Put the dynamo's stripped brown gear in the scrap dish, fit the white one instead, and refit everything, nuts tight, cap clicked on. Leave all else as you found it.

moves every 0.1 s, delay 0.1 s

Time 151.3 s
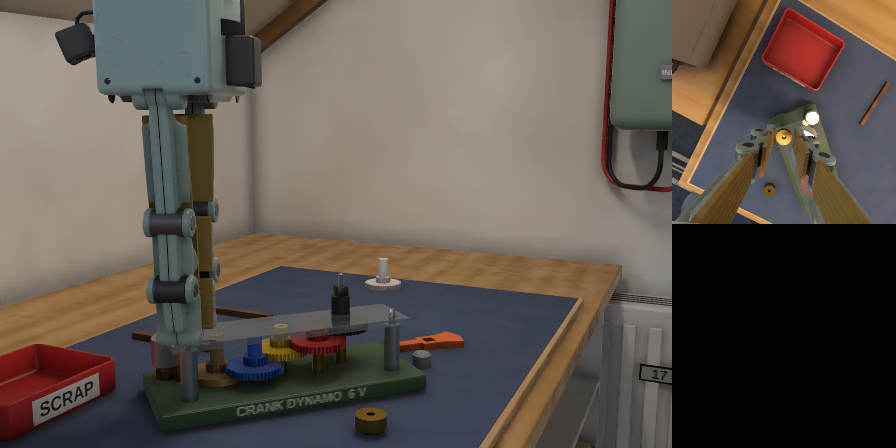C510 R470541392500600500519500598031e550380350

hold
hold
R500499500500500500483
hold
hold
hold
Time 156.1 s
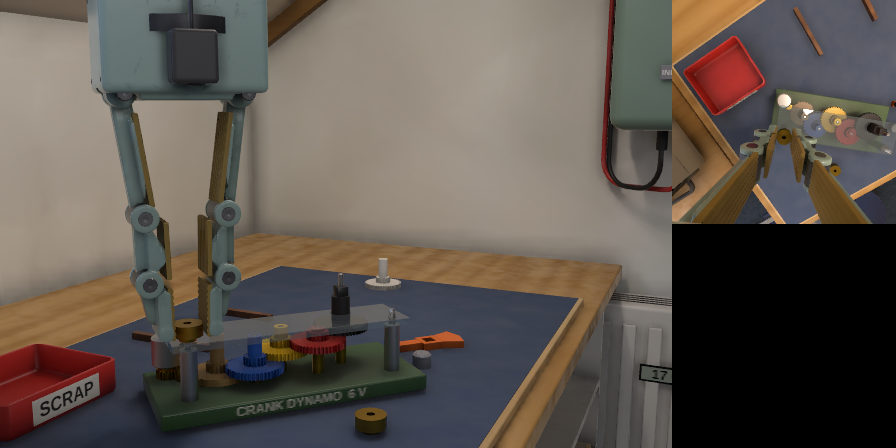C510 R470541392500600500584500554023e550380350

R500501500500480500508
hold
hold
R500500500500505500500
R500500501500520500500
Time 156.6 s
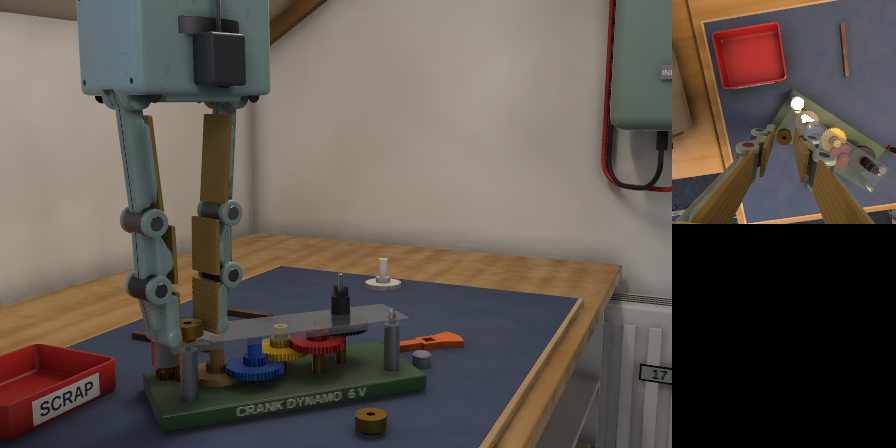C510 R470541392500600500568500573032e550380350

R500500501500535500500
R500500500500541500500
R500500499500540500500
R500500500500540500500
R500499500500540500500
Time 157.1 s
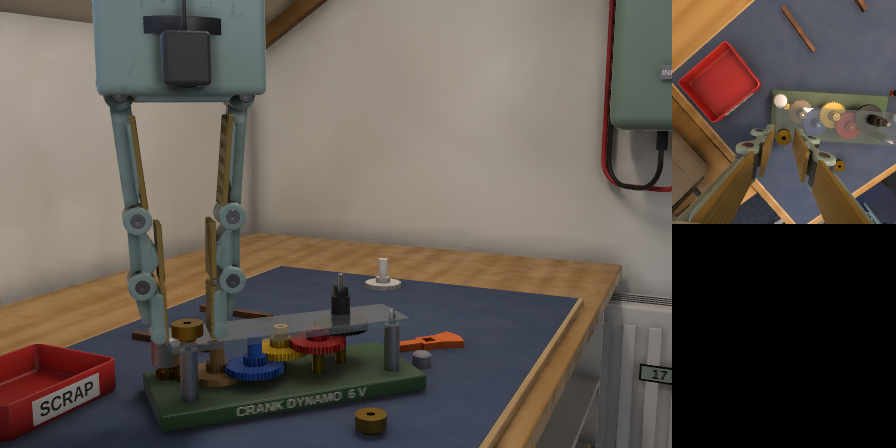C510 R470541392500600500599500516032e550380350

R500500500500540500500
R500500500500540500500
R500500500500540500500
R500500500500540500500
R500500500500540500500
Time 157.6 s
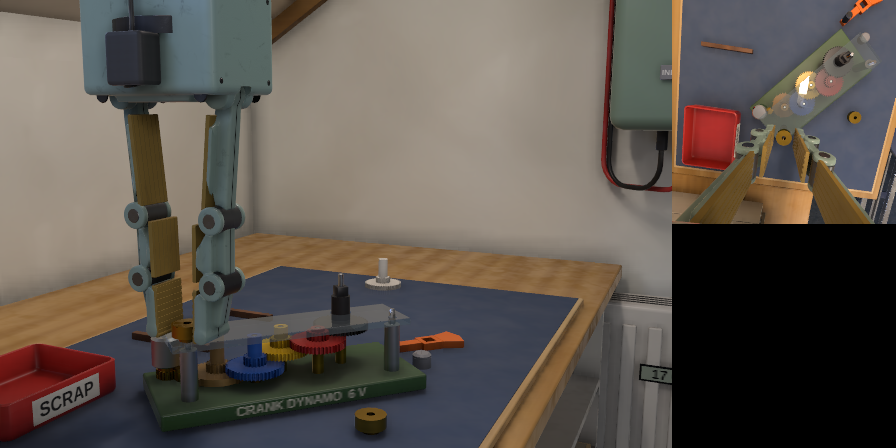C510 R471541392500600500583500444032e550380350

R500500500500540500500
R500500500500540500500
R500500500500540500500
R500500500500540500500
R500500500500540500500
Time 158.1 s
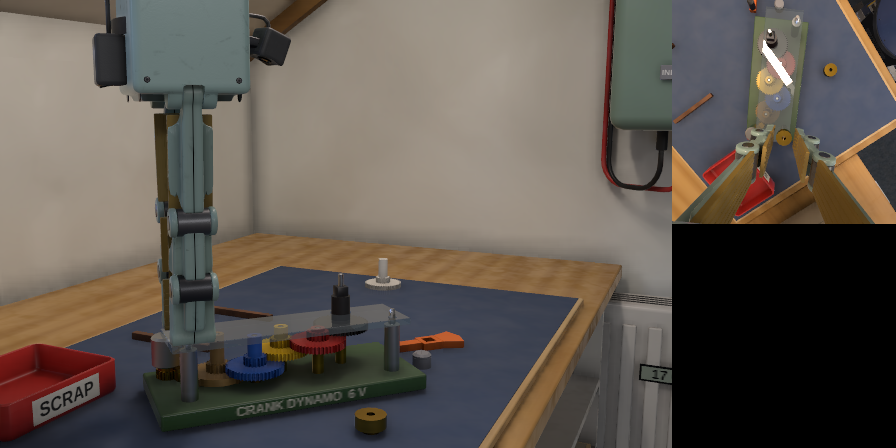C510 R471541392500600500521500402032e550380350

R500500500500540500500
R500501500500540500500
R500500500500541500500
R500500500500540500500
R500500500500540500500
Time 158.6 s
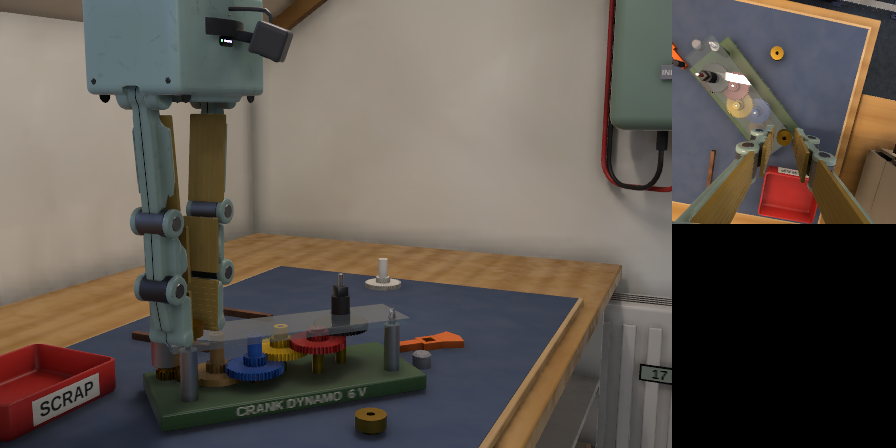C510 R471541392500600500447500415032e550380350

R500500500500540500500
R500500500500540500500
R500500500500540500500
R500500500499540500500
R499500500499540500500
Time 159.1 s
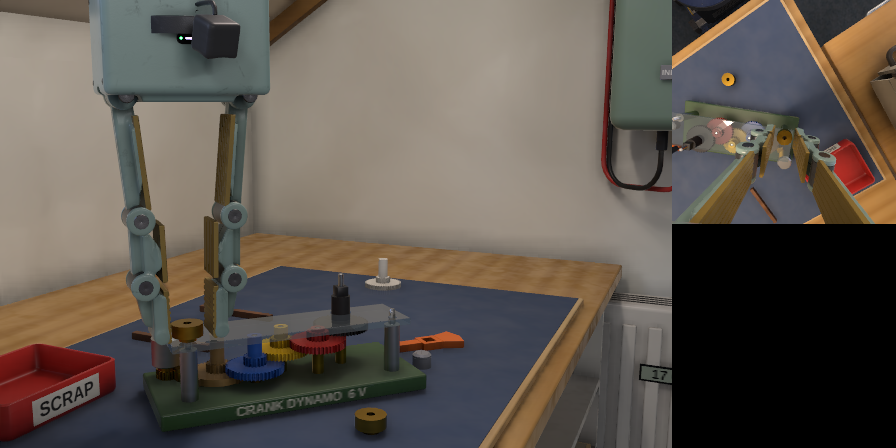C510 R471541392500600500403500474032e550380350

R500500500500540500500
R500500499500540500500
R500500500500540500500
R500500501500541500500
R500500500500540500500
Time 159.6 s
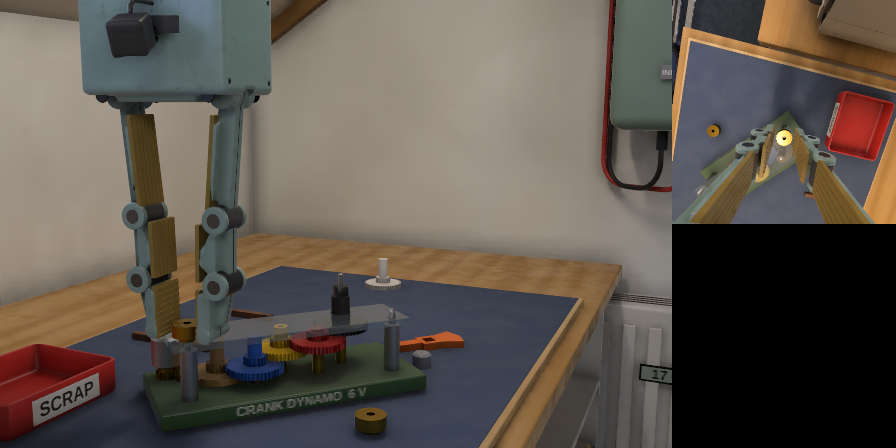C510 R470541392500600500412500548032e550380350

R500499500500540500500
R500500500500540500500
R500500500500540500500
R500500500500540500500
R500500500500540500500
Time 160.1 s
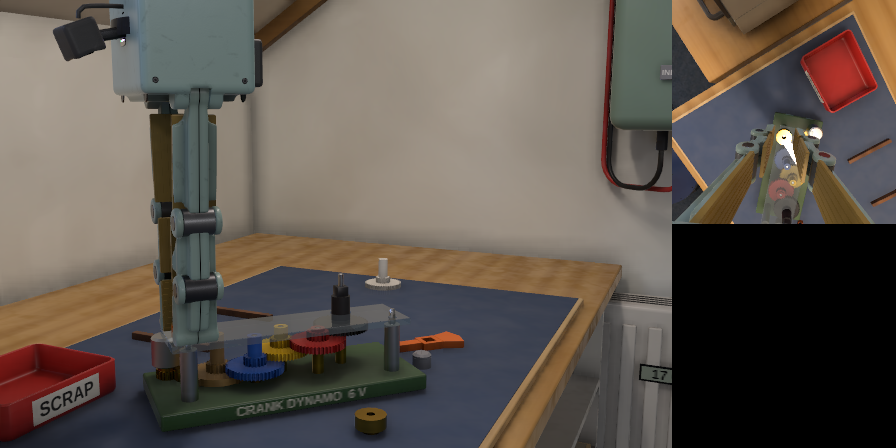C510 R470541392500600500470500595032e550380350

R500500500500540500500
R500500500500532500500
R500500500500517500500
hold
hold
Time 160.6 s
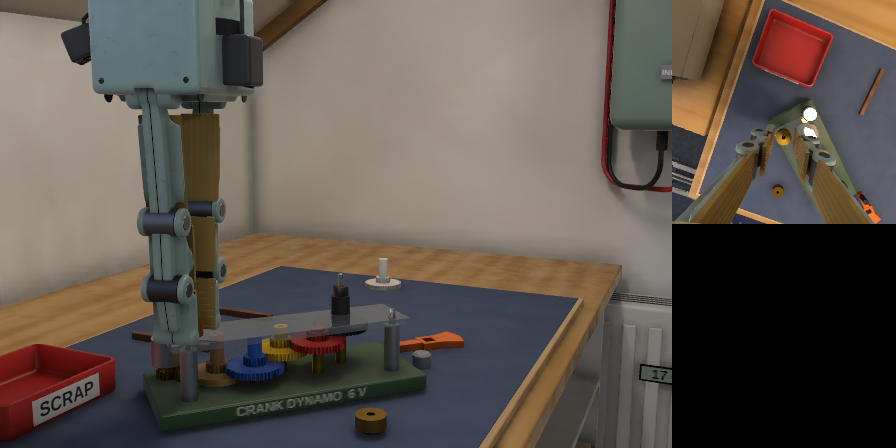C510 R471541392500600500523500597032e550380350

R500500500500499500483
hold
hold
hold
hold
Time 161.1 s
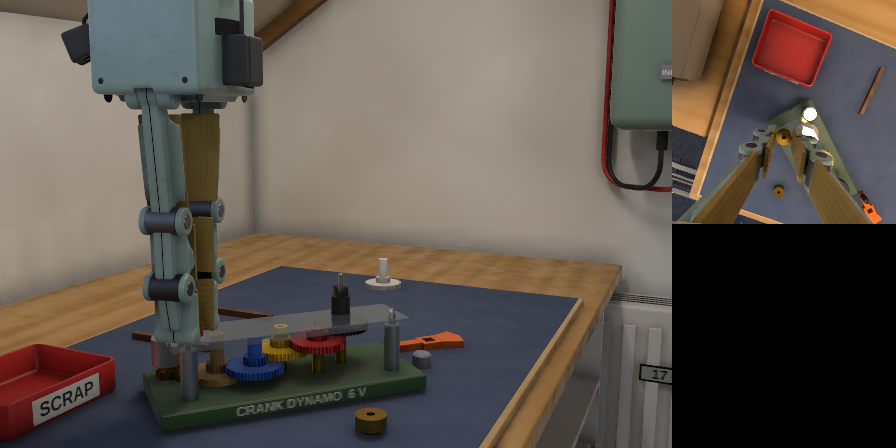C510 R470541392500600500522500598024e550380350

hold
hold
hold
R500500500500483500500
R500500500500466500500
R500500500500460500500
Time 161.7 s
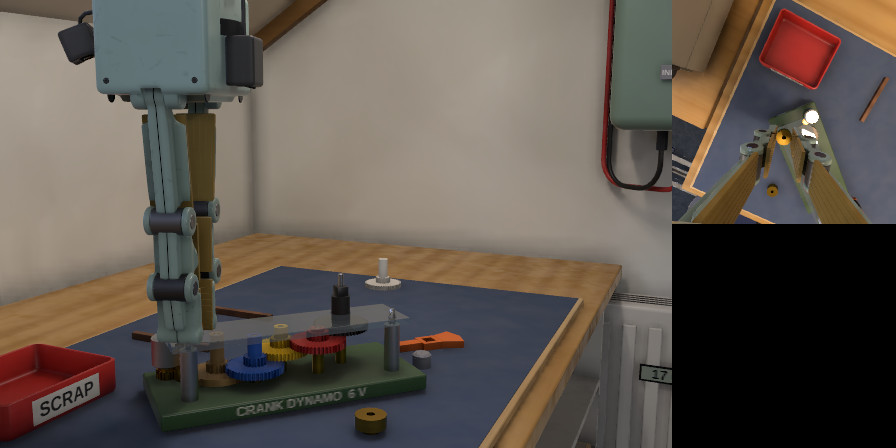C510 R470541392500600500497500600023e550380350

R500500500500460500500
R500500500500460500500
R500500500500460500500
R500500500500460500500
R500500500500460500500
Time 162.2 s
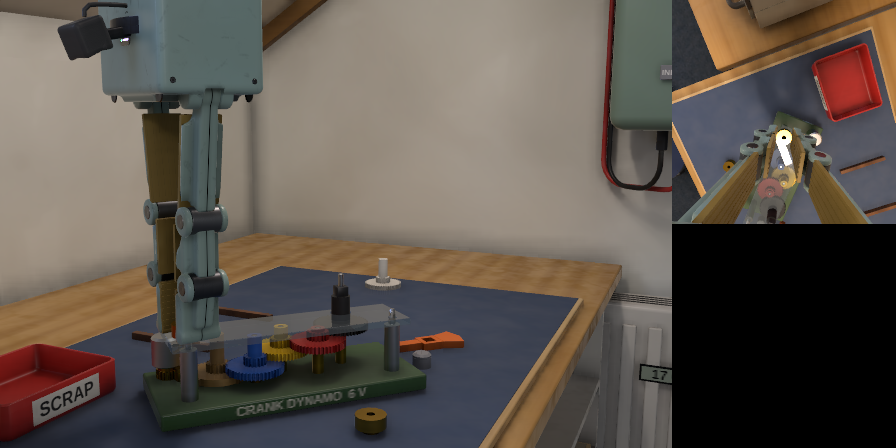C510 R470541392500600500429500571023e550380350

R500500500500460500500
R500500500500460500500
R500500500500460500500
R500500500500459500500
R500500500500459500500
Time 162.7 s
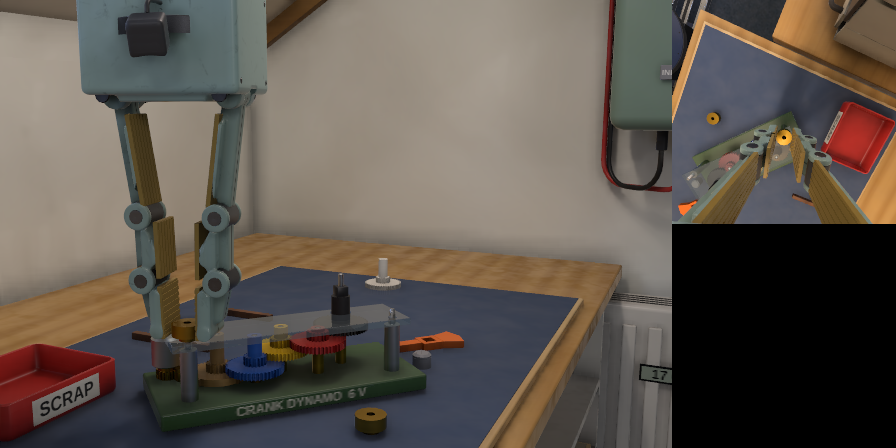C510 R470541392500600500401500510023e550380350

R500500500500460500500
R500500500500461500500
R500500500500460500500
R500500500500460500500
R501500500500460500500
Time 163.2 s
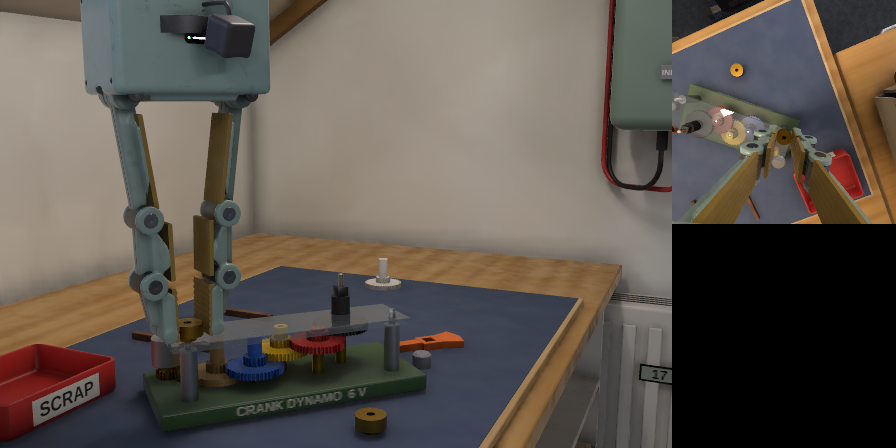C510 R470541392500600500426500433023e550380350

R501500500500460500500
R501500500500460500500
R501500500500460500500
R501500500500460500500
R501500500500460500500
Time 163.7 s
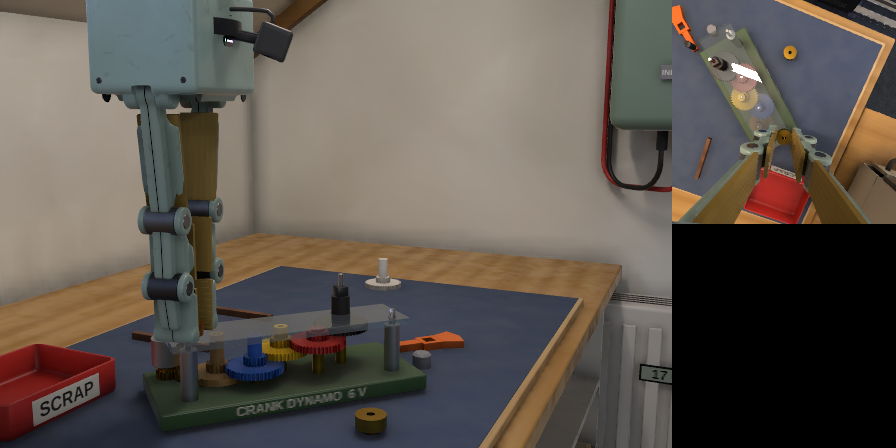C510 R470541392499600500492500400023e550379350

R501500500500460499500
R501500500500460499500
R501500500500460500500
R501500500500459500500
R501500500500460499500
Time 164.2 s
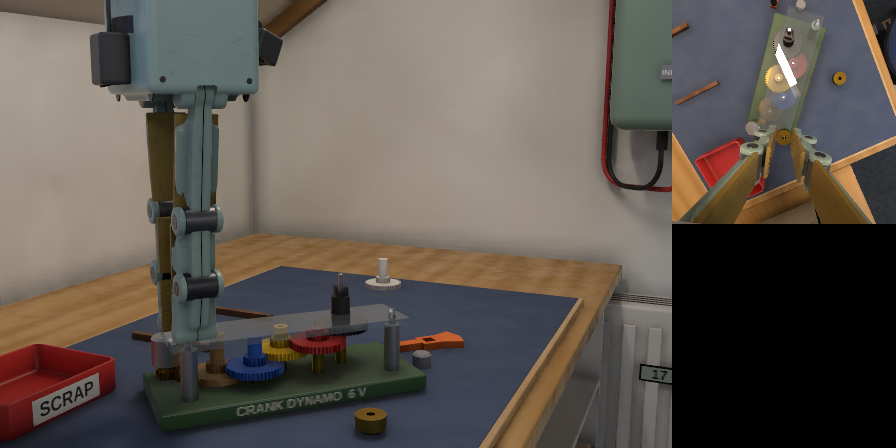C510 R470541392499600500564500423023e550379350

R500500500500460499500
R501500500500460500500
R501500501500460500500
R500500501500460500500
R500500500500460500500
